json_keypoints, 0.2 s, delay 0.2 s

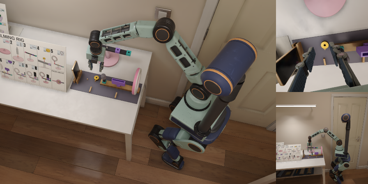R 615 173 110, 10 5 -99, -88 -47 -11, 43. Base. Camera -65 740 1511, 25 -37 -89, -81 -59 2
{"arm": {"points": [603.3, 166.6, 229.3, 642.9, 187.4, 113.5, 587.7, 157.8, 106.5]}, "base": [0.0, 0.0, 0.000]}

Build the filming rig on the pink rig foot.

{"arm": {"points": [607.3, 188.4, 184.8, 628.9, 211.7, 64.9, 585.7, 165.8, 64.7]}, "base": [-0.2, -0.1, 0.000]}
